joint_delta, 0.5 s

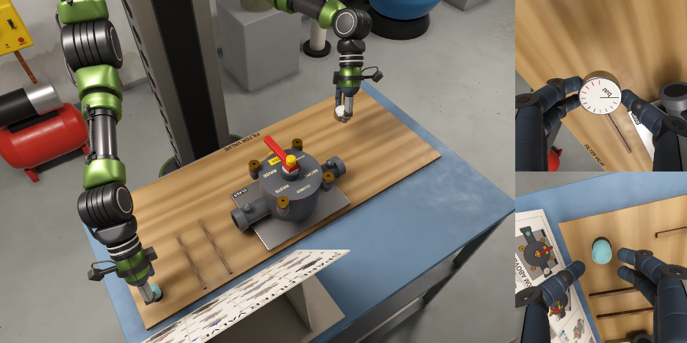R joints 20 26 50 14 -38 158, 639 -409 87, -1 0 -100, -99 11 1, 36, tips 0 -27 145, 12 26 147, -12 26 146. L joints 12 -5 98 29 -65 130, 479 254 129, -1 0 -100, 85 -53 -1, 41, tips 0 29 145, 12 -28 146, -12 -29 147. Torso joints 811. Base. Camera 1060 -338 903, -54 28 -79, 52 86 -5

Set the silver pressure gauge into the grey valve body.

R500499501501500499501t500500500i500500500m500500500 L339604458352537775485t500488497i500509498m500512497
